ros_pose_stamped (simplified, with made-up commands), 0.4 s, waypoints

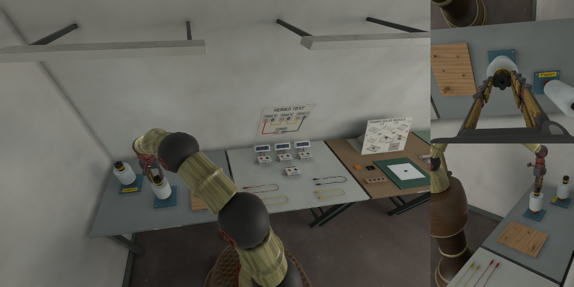R 661 321 257, -1 0 -100, 23 97 0, 44. Camera 55 169 1103, 65 -23 -73, -33 -94 0
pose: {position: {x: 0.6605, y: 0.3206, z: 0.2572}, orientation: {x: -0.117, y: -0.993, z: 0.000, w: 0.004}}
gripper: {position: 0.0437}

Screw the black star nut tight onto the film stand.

pose: {position: {x: 0.6615, y: 0.3209, z: 0.2572}, orientation: {x: -0.422, y: -0.906, z: 0.003, w: 0.000}}
gripper: {position: 0.0341}
